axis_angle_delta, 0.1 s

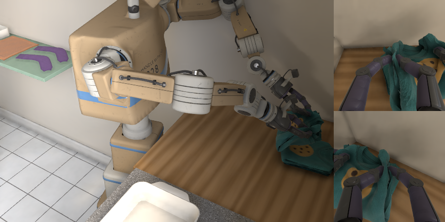R 628 -101 1057, 83 26 -48, 29 -96 -3, 1, tips 0 -15 144, 0 3 146. L 635 18 1058, 83 -26 -49, -28 -96 3, 1, tips 0 16 145, 0 -1 145. Base. Camera 440 -1006 1720, -24 78 -58, 96 29 0

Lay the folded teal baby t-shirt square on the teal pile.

right position: 1.1 -0.2 -1.1; rotation: 0.39 -0.92 0.01 0.5; gripper: 0.0; thumb: 0.0 3.0 -1.8; index: 0.0 -4.3 -3.8
left position: 1.0 -0.2 -1.1; rotation: 0.33 -0.93 -0.16 0.4; gripper: 0.0; thumb: 0.0 -3.1 -1.8; index: 0.0 4.1 -3.6
base: 0.0 0.0 0.0
